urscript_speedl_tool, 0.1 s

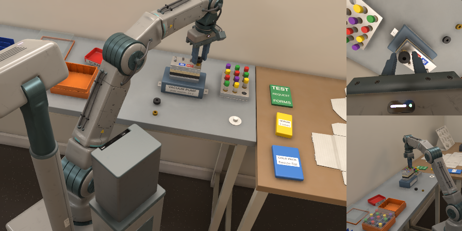R 164 781 1082, 0 100 -1, -81 -1 -59, 34. Base. Camera 931, 6 70 71, 100 -9 0

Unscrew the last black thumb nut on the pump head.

speedl(in_tool([0.000, 0.000, 0.000, 0.00, 0.01, 2.24]), a=5)
rq_move(176)
set_base([0.000, 0.000, 0.00])
